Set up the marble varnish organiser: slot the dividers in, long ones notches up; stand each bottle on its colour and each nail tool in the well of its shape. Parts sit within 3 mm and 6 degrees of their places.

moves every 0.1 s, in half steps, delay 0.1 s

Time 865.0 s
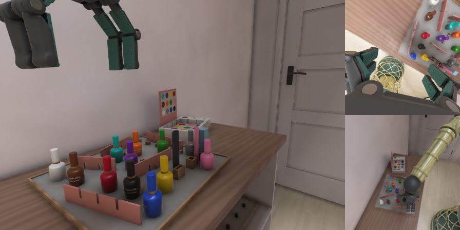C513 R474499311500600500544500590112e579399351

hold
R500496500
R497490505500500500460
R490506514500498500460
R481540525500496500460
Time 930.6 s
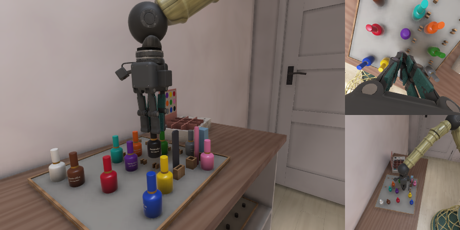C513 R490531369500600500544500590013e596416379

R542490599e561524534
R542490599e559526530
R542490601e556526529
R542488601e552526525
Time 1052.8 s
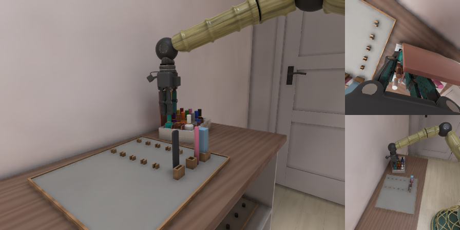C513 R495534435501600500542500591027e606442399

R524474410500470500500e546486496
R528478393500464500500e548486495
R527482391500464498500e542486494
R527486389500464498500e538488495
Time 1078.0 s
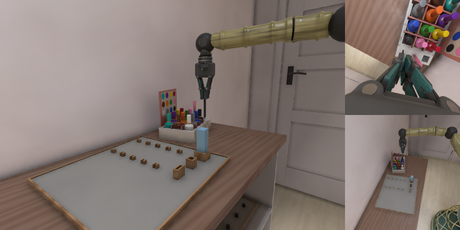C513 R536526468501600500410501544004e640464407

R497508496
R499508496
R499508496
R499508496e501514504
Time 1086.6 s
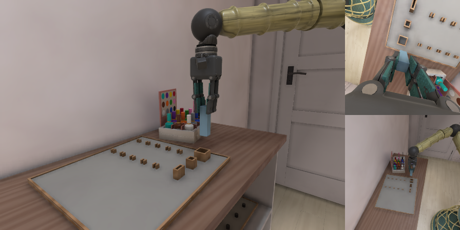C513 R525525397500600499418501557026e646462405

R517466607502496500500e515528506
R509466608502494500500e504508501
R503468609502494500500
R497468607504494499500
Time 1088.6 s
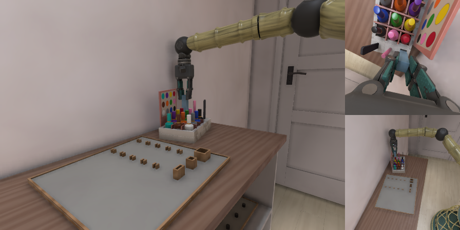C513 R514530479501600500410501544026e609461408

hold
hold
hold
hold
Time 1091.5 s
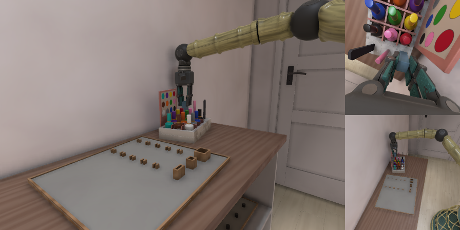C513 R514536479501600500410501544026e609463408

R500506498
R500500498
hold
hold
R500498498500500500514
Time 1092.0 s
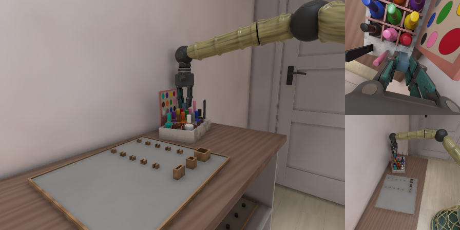C513 R514538479501600500410501544026e609463408

hold
hold
hold
hold
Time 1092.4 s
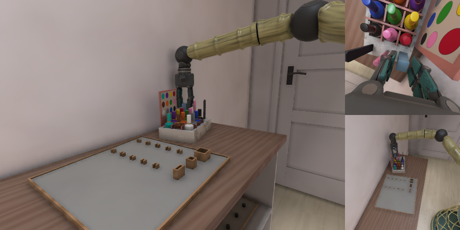C513 R513538479501600500410501544040e609463408

hold
R500484498e504504501
R500468498e504498499
R500442498
R501418496
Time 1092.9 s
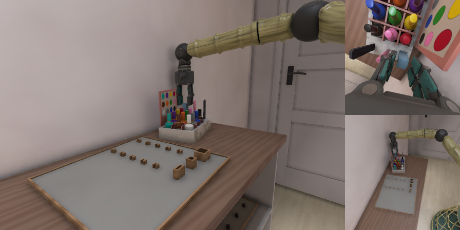C513 R514531480501600500410501544040e610462408

R505402489
R512398482502500500540
R522410473500500500540e533474491
R535424463500500500540e552482495
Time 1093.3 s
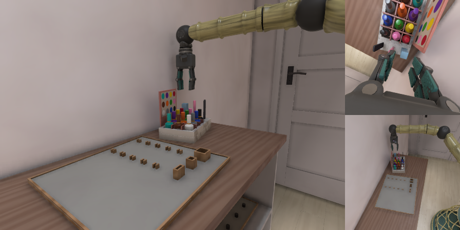C513 R516511476500600500410500544068e614454405

R545444449500500500540e572492498
R554462436500500498526e585500498
R556488422e591514500
R548504409e591524500
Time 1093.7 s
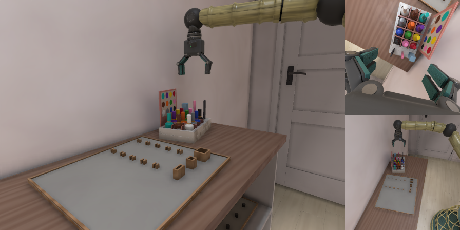C513 R528503460501600501410500545112e632454404

R532508397e579528499
R517510389e555524500
R494512386e530514500
R476510388
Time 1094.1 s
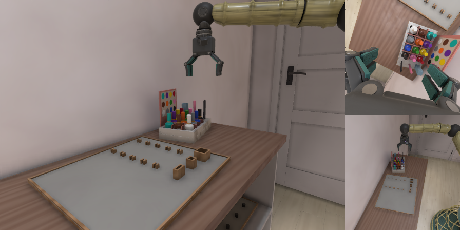C513 R530504441501600501410500545112e644458404

R461512392
R452514400
R453516420
R460516443e476492501
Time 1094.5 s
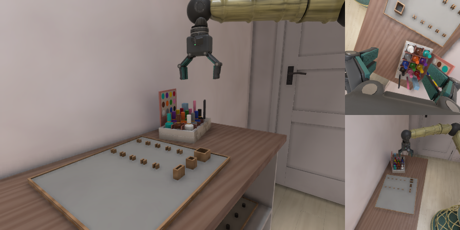C513 R521507421501600501410501545112e639452403

R476518469
R488518489
R498514498
hold
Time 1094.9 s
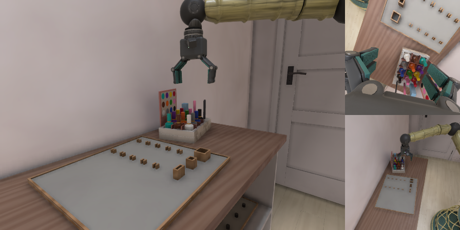C513 R518510417501600500410501545112e637452403

hold
hold
hold
R500502500
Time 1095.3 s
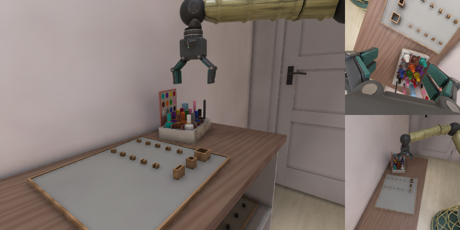C513 R518510416501600500410501544112e637452403

R500504502
hold
hold
hold
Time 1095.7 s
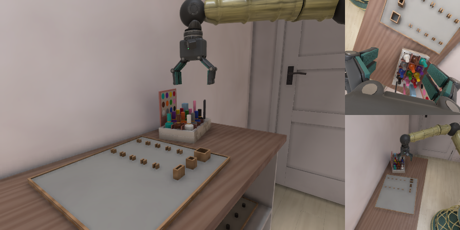C513 R518510416501600500410501544112e637452403

hold
hold
hold
hold
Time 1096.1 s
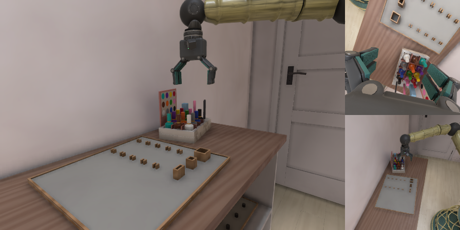C513 R518510416501600500410501544112e637452403

hold
hold
hold
hold
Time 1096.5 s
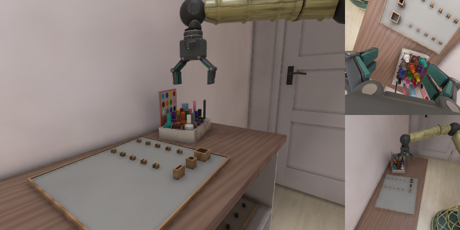C513 R518510416501600500410501544112e637452403

hold
hold
hold
hold
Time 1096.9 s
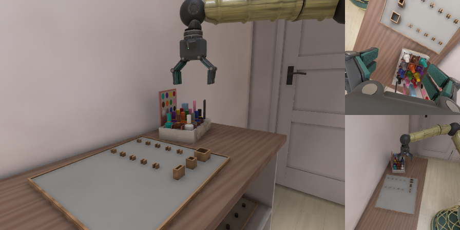C513 R518510416501600500410501544112e637452403

done
